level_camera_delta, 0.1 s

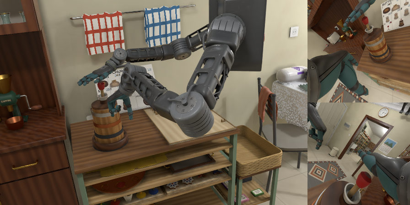R -314 440 1265, -28 91 -31, -60 -42 -68, 29, tips 55 104 74, 27 143 96, 4 154 102, -17 145 97. L -178 481 1043, 1 100 1, 88 -1 -48, 55, tips 15 1 125, 15 -94 126, 6 -44 74, -10 -40 66. Base. Camera 749, -3 38 92, 100 8 0

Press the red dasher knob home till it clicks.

R499523498495500503501t500500500i500500500m500500500r500500501 L500500500t500499500i500500500m500500500r500500500 B500500500
